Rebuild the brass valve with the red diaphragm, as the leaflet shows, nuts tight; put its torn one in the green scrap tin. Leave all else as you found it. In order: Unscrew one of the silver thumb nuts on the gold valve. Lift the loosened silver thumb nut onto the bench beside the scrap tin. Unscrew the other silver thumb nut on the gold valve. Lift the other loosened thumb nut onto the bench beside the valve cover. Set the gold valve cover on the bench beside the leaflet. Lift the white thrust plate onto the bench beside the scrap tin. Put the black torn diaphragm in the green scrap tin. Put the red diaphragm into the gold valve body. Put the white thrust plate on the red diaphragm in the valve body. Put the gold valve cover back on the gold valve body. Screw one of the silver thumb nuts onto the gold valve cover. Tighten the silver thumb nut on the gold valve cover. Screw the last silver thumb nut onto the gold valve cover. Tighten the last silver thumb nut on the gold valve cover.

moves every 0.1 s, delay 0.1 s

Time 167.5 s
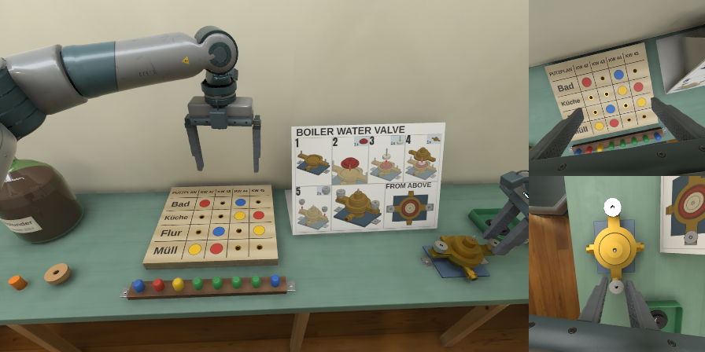C538 R638624340500600500504500600033e663548259 L477590373500600500600500496128e402531333

R500499499500429500500e499499503
R500499499500429500500
R499498499500429500500
R499498499500429500500
R499499499500433499500e499499503
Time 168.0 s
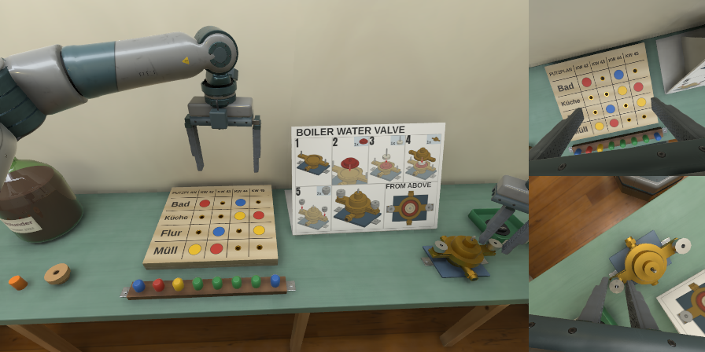C538 R638624340500600500416500554033e663548259 L477590373500600500600500496128e402531333

R499499499500452499500
R499499499500478499485
R499498499500514500500
R499498499500543500500
R499498499500562500500
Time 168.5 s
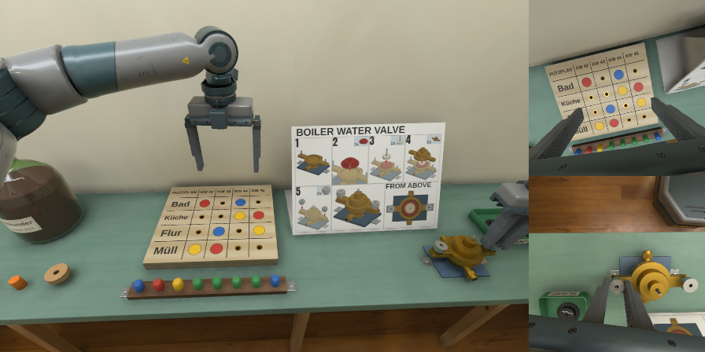C538 R639624340500600500402500518026e663548259 L477590373500600500600500496128e402531333

R499498499500569500500e499498503
R499498499500571500490
R499498499500571500500
R499498499500571500500
R499498500500571500500e499498503
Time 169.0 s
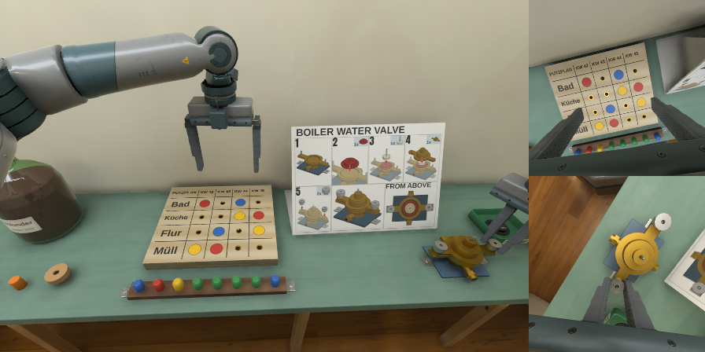C538 R639624340500600500462500593026e663548259 L477590373500600500600500496128e402531333

R499498500500571500500
R499498500500571500500
R499498500500571500500
R499498500500571500500e499499503
R499498500500571500500
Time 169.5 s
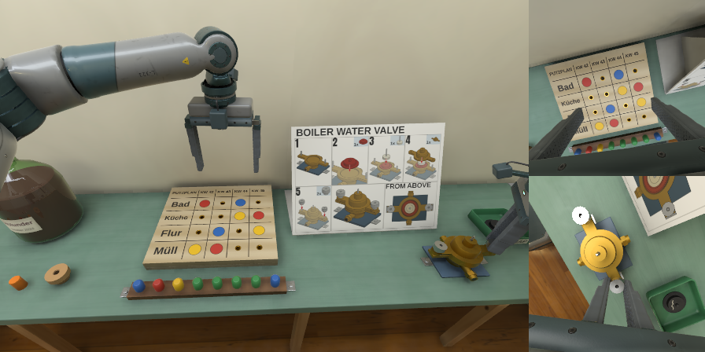C538 R639624340500600500561500579026e663548259 L477590373500600500600500496128e402531333

R499498500500571500500
R499498500500571500500e499498503
R499498500500571500500
R499498500500571499500
R499498501500571499500
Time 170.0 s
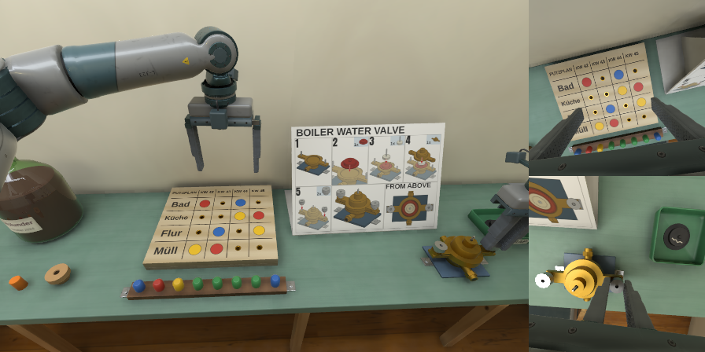C538 R638625340500600500599500487026e663548259 L477591373500600500600500496128e402531333

R499498501500571499500e499498503
R500498501501571499500
R500498500501571499500
R500498500500571499500e499496502
R500498500500571499500
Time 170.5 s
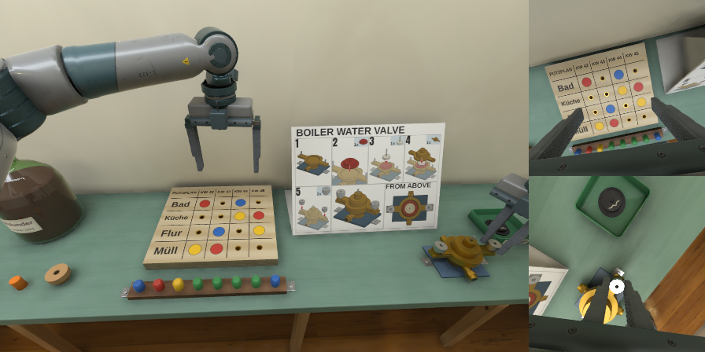C538 R638625340500600500538500408026e663548259 L477591373500600500600500496128e402531333

R500498500500571499500
R500498500500571499500
R500498500500567499500
R500498500500548500500
R500498500500526500500
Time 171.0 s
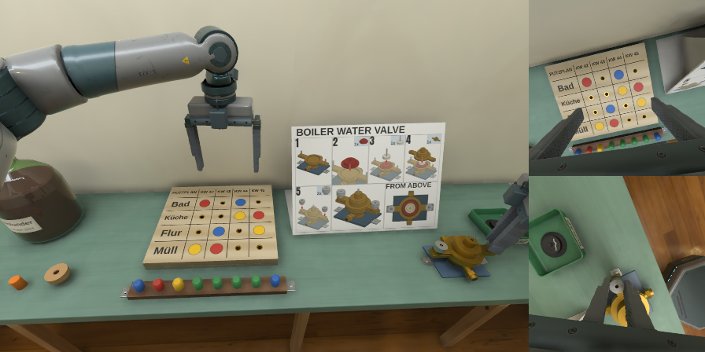C538 R638624340500600500442500419026e663547259 L477590373500600500600500496128e402531333

hold
hold
hold
hold
R500498499500476500510
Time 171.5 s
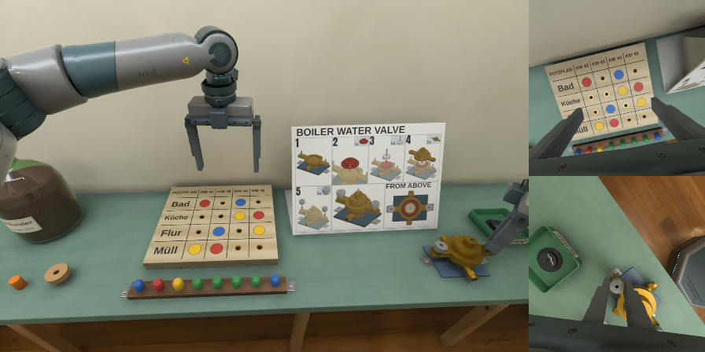C538 R638624340500600500430500428026e663548259 L477590373500600500600500496128e402531333

R500498499500453500507e499498503
R499498499500436500500
R499498499500431500500
R499498499500429500500
R499499499500429499500e499498503
